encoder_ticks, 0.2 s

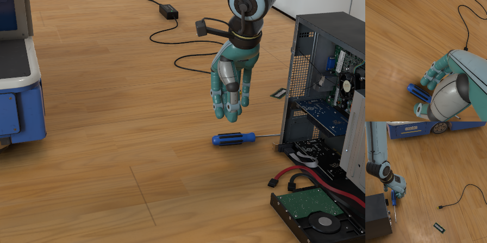R joints -73 91 21 41 31 35 -128, 408 644 82, 33 -4 -94, -94 9 -33, 38, tips 17 28 148, 25 84 150, 5 84 149, -15 85 145, -33 87 130. Camera 1283 237 573, -83 29 -47, 32 95 3
1215,3084,2282,2520,2402,2443,588,38,17,28,148,25,84,150,5,84,149,-15,85,145,-33,87,130

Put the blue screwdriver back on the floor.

1263,3196,2225,2405,2526,2599,494,38,17,28,148,25,84,150,5,84,149,-15,85,145,-33,87,130
